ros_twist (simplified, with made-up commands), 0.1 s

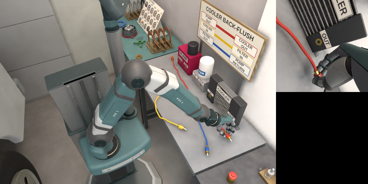R 252 539 808, 36 12 -92, -8 99 10, 12, tips 14 30 124, 21 57 126, 4 57 126. Base. Camera 609 -14 1696, -66 25 -71, 44 89 -10

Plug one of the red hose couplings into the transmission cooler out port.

twist: {linear: {x: -0.029, y: -0.054, z: -0.026}, angular: {x: 0.00, y: 0.00, z: 0.00}}
gripper: {position: 0.000}
thumb: {thumb_x: 0.000, thumb_y: 0.000, thumb_z: 0.000}
index: {index_x: 0.000, index_y: 0.000, index_z: 0.000}
middle: {middle_x: 0.000, middle_y: 0.000, middle_z: 0.000}
cmd_vel: {linear: {x: 0.000, y: 0.000}, angular: {z: 0.00}}
